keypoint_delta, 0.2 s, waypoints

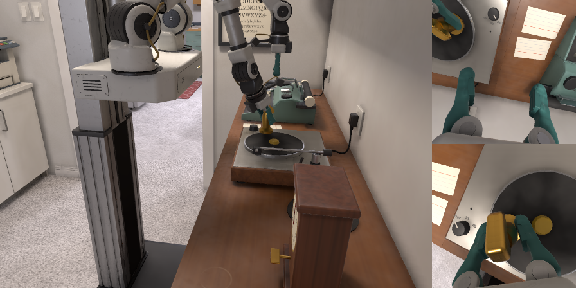R 173 366 1065, 44 87 24, 47 0 -88, 28. L 215 231 1193, 0 100 0, 17 0 99, 72. Camera 502, 0 40 92, 100 0 0

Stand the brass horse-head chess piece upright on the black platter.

R499503499512500475486500524 L499500500
